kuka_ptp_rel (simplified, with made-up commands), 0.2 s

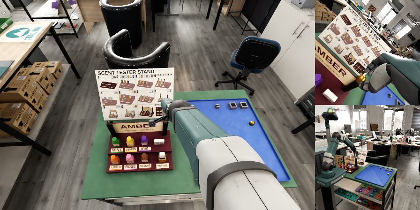R joints -94 26 101 14 1, -3 608 216, -1 3 -100, -7 100 4, 32, tips 14 23 124, 19 70 125, 4 69 125. Torso joints 692. Base. Head 87 53. Camera -57 248 776, 3 60 -80, 100 -5 0

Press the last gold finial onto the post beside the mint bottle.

PTP_REL {A1 3.66, A2 0.05, A3 -1.65, A4 2.08, A5 -0.28}
GRIP(39.0)
SET_thumb({thumb_x 0.2, thumb_y 2.5, thumb_z 0.0})
SET_index({index_x 1.6, index_y -2.3, index_z 0.0})
SET_middle({middle_x 0.1, middle_y -1.9, middle_z 0.9})
